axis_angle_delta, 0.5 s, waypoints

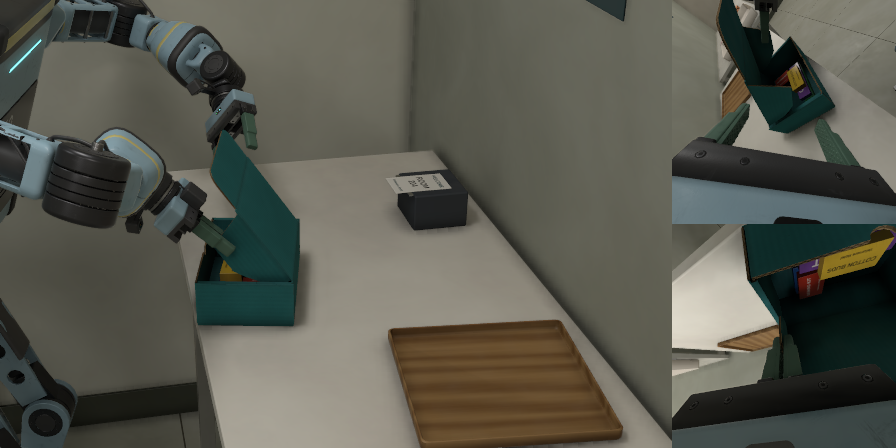R 468 -110 143, 75 1 -66, 1 100 2, 2. L 450 188 172, 22 -83 -51, -56 32 -76, 92. Base. Camera 696 -1654 937, -3 90 -44, 100 4 1

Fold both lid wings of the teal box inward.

right position: 0.1 0.0 -0.1; rotation: -0.25 0.93 -0.29 0.4; gripper: 0.0
left position: 2.8 -7.5 -3.0; rotation: -0.75 0.63 0.20 29.4
base: 0.0 0.0 0.0
